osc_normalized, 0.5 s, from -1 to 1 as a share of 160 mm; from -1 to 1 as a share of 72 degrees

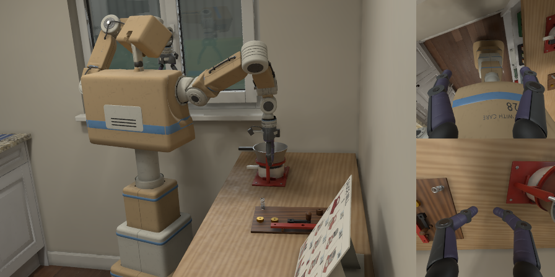R 137 -521 152, 3 0 -100, 97 22 3, 28, tips 0 -23 145, 0 22 146. L 281 39 422, 0 0 -100, 0 -100 0, 126, tips 0 75 146, 0 -74 147. Base. Camera -1491 -1181 783, 83 48 -29, 48 -87 -7

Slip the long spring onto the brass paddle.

[-0.675, -0.098, -0.342, 0.002, 0.008, -0.017, 0.55, 0.000, 0.000, 0.000, 0.000, 0.000, 0.000, 0.000, 0.000, 0.000, 0.000, 0.000, 0.000, -1.00, 0.000, 0.000, 0.000, 0.000, 0.000, 0.000, 0.000, 0.000, 0.000]
